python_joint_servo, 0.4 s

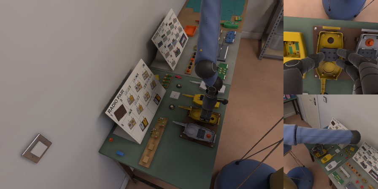R joints 78 44 -125 127 -58 -32 87, 442 -223 55, 0 0 -100, 18 98 0, 30, tips 0 -28 176, 15 25 178, -15 25 178. Torso joints 896. Base. Camera 541 371 979, 26 -57 -78, -96 -24 -15
arm.servo_j([1.367, 0.765, -2.177, 2.213, -1.014, -0.554, 1.519])
arm.gripper.move(0.030)
arm.move_thumb(0.000, -0.028, 0.176)
arm.move_index(0.015, 0.025, 0.178)
arm.move_middle(-0.015, 0.025, 0.178)
torso.move(0.896)
base.move(0.000, 0.000, 0.000)

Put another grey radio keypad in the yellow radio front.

arm.servo_j([1.366, 0.766, -2.181, 2.211, -1.005, -0.554, 1.511])
arm.gripper.move(0.015)
arm.move_thumb(0.000, -0.023, 0.175)
arm.move_index(0.015, 0.023, 0.177)
arm.move_middle(-0.015, 0.022, 0.177)
